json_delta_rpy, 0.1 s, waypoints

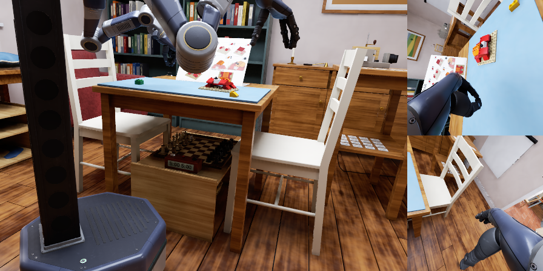R 464 -344 940, 0 0 -100, 97 -26 0, 96, tips 15 -12 123, 21 106 124, 4 106 125, -13 107 122, -28 104 102. L 420 262 840, 10 41 -91, -97 26 0, 0, tips 16 -37 124, 16 -57 126, 7 -44 66, -10 -42 59, -21 -41 53. Base. Camera -161 -979 912, 51 80 -30, 85 -52 5

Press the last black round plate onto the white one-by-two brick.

{"right": {"rotation": {"roll": -0.3, "pitch": 0.3, "yaw": 0.3}}, "left": {"position": {"x": 3.8, "y": 2.4, "z": -6.0}, "thumb": {"thumb_x": 0.1, "thumb_y": -5.1, "thumb_z": -1.1}, "index": {"index_x": 0.7, "index_y": 5.6, "index_z": -1.3}, "middle": {"middle_x": 0.0, "middle_y": 0.0, "middle_z": 0.1}, "ring": {"ring_x": -0.1, "ring_y": 0.0, "ring_z": 0.0}, "little": {"little_x": 0.2, "little_y": -0.2, "little_z": 0.0}}, "base": {"forward": 0.2, "left": -0.1, "turn_left": 0.0}}
